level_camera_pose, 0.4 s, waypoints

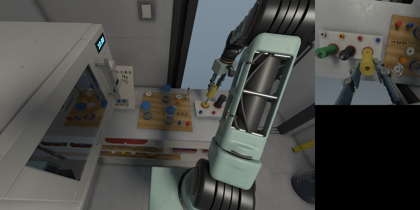R 339 551 557, 0 100 0, -95 0 -31, 37. Base. Camera 760, 0 79 61, 100 0 0
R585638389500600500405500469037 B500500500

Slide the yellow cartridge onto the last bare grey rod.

R585652389500600500405500469034
